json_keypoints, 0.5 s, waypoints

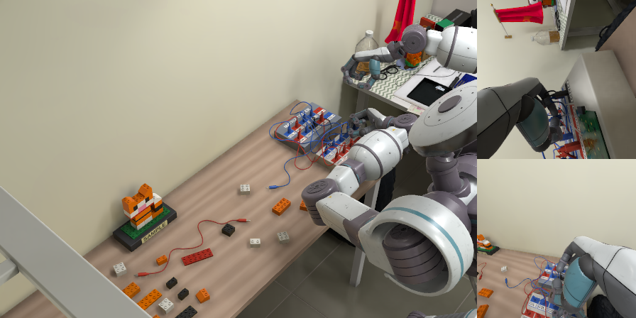R 636 -397 272, -1 57 -82, 100 1 0, 7, tips 25 39 133, 26 77 135, 9 54 93. L 647 -406 71, 73 51 -46, -60 80 -7, 0, tips 24 -45 134, 27 -69 137, 9 -56 79. Camera -244 1157 1560, 50 -54 -68, -74 -67 -1
{"right": {"points": [637.1, -465.9, 370.3, 623.1, -397.4, 271.9, 649.9, -397.2, 271.9], "thumb": [24.5, 38.7, 132.9], "index": [26.4, 77.5, 135.4], "middle": [8.6, 54.3, 93.0]}, "left": {"points": [559.8, -466.6, 126.2, 641.1, -397.7, 70.2, 653.1, -413.6, 71.7], "thumb": [23.7, -44.7, 134.0], "index": [27.1, -68.9, 136.9], "middle": [9.0, -56.0, 78.5]}}

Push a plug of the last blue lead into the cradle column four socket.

{"right": {"points": [636.8, -465.5, 370.3, 622.7, -397.0, 271.8, 649.7, -396.7, 271.8], "thumb": [24.5, 37.9, 133.3], "index": [27.1, 77.0, 135.5], "middle": [8.6, 54.4, 93.2]}, "left": {"points": [560.2, -465.9, 121.2, 641.1, -397.3, 64.2, 653.2, -413.3, 65.7], "thumb": [24.7, -54.3, 129.4], "index": [29.1, -58.0, 130.9], "middle": [9.0, -56.0, 78.2]}}
